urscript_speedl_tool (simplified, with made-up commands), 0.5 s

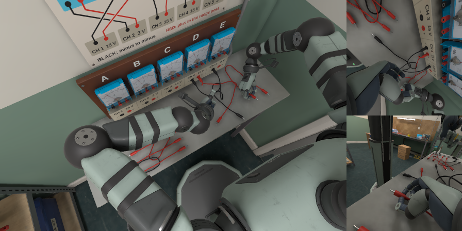R 357 743 393, 44 79 -42, -72 4 -69, 1, tips 15 28 90, 16 47 91, 5 37 54, -9 35 50. L 143 596 330, 53 6 84, 7 -100 2, 11, tips 14 -23 90, 15 -56 91, 5 -36 63, -9 -34 55. Base. Camera 762, -1 93 38, 100 1 0

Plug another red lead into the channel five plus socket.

right: speedl(in_tool([0.066, 0.047, -0.094, -0.32, 0.32, 0.88]), a=5)
right: rq_move(255)
right: set_thumb([0.000, 0.001, -0.001])
right: set_index([0.000, -0.001, -0.001])
right: set_middle([0.000, 0.002, -0.002])
right: set_ring([0.000, 0.003, -0.004])
left: speedl(in_tool([-0.001, 0.000, -0.001, 0.00, 0.00, 0.00]), a=5)
left: rq_move(220)
left: set_thumb([0.000, 0.000, 0.000])
left: set_index([0.000, 0.000, 0.000])
left: set_middle([0.000, 0.000, 0.000])
left: set_ring([0.000, 0.000, 0.000])
set_base([0.000, 0.000, 0.000])
